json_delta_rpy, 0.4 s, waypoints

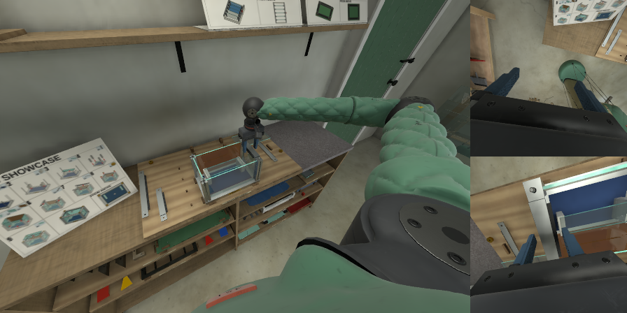R 623 -369 1038, 0 0 -100, 0 100 0, 51. L 496 601 1434, 0 0 -100, 0 -100 0, 110. Base. Head -27 43. Camera 132 -36 1539, 64 -33 -69, -45 -89 0

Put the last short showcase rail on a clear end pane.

{"right": {"position": {"x": -0.9, "y": -0.3, "z": 5.9}}, "left": {"position": {"x": -0.2, "y": -0.1, "z": 0.1}}, "head": {"pan": 0.1, "tilt": 0.0}}
